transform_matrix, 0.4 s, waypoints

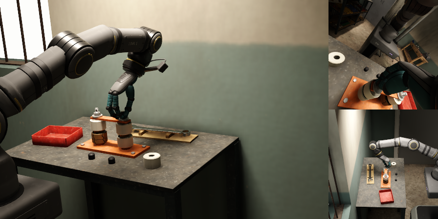R 502 -47 907, 0 0 -100, -92 40 0, 0, tips 22 39 100, 19 49 104, 5 55 106. Base. Camera -609 -860 1319, 82 50 -28, 51 -86 -6
matrix: -0.399 -0.917 -0.005 0.502 -0.917 0.399 -0.001 -0.047 0.003 0.004 -1.000 0.907; gripper: 0.000; thumb: 0.022 0.039 0.100; index: 0.019 0.049 0.104; middle: 0.005 0.055 0.106
base: 0.000 0.000 0.000

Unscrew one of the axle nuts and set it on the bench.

matrix: -0.402 -0.916 -0.002 0.504 -0.916 0.402 0.000 -0.045 0.001 0.002 -1.000 0.907; gripper: 0.024; thumb: 0.013 0.020 0.104; index: 0.020 0.058 0.105; middle: 0.006 0.059 0.105
